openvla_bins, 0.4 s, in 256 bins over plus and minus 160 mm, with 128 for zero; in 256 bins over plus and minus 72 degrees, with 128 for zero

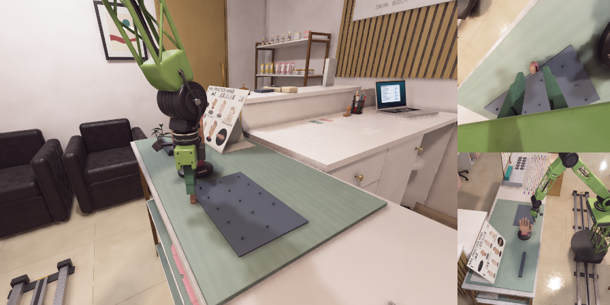R -103 102 573, 2 93 37, -8 -37 93, 33. Base. Camera 362, -3 -93 -37

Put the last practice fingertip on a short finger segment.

129 138 133 128 128 128 81 128 128 128
